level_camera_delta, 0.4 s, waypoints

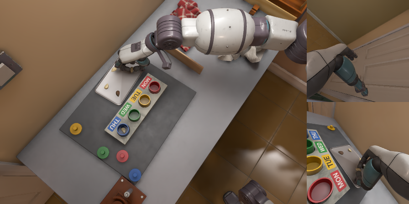R -54 839 407, -6 100 -4, -100 -6 4, 1, tips 24 42 133, 27 73 134, 9 55 81. L -266 431 -285, -85 18 49, 38 -43 82, 119, tips 21 14 152, 30 -130 154, 6 -130 154. Base. Camera 870, 4 95 31, 100 -4 0

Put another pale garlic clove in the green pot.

R505475452486532508499t501503499i500497499m500500500 L500500499 B500500500
